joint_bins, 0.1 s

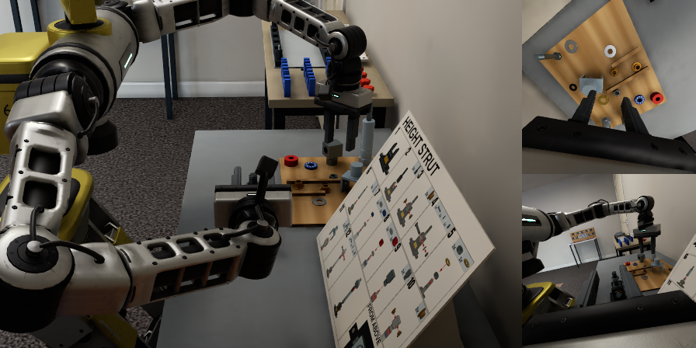R joints 12 77 -34 119 -13 54 -106, 321 -152 205, 1 100 0, 100 -1 0, 37. L joints 99 31 -108 83 -80 79 -86, 507 159 120, -1 0 -100, -69 72 1, 46. Torso joints 334. Base. Camera 308 -1038 669, 3 89 -46, 100 -3 0

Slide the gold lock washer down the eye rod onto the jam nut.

128 128 128 128 128 128 128 86 124 127 127 115 128 125 132 106 128 128 128 128
